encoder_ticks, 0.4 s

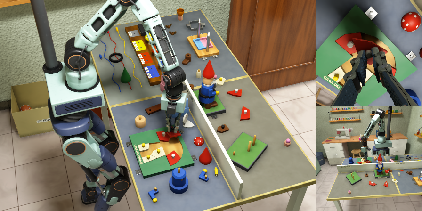R joints 12 36 -35 118 33 37 52, 350 -278 98, -1 0 -100, 86 -51 -1, 13. Torso joints 390. Base. Camera -72 -1471 1441, 21 69 -69, 95 -30 -2
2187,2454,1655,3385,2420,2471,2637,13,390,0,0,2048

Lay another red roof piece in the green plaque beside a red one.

2200,2486,1669,3389,2466,2440,2667,0,390,0,0,2048
